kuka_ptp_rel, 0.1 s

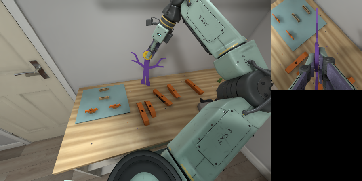R joints 50 113 -61 81 -56 99 -28, 733 52 354, 11 40 -91, 97 -25 0, 5. Torso joints 615. Base. Head 12 43. Camera 237 18 550, 71 16 -68, 21 -98 0

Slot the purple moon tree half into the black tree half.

PTP_REL {A1 2.52, A2 0.04, A3 0.69, A4 -0.30, A5 -0.25, A6 0.62, A7 0.05}
GRIP(0.0)
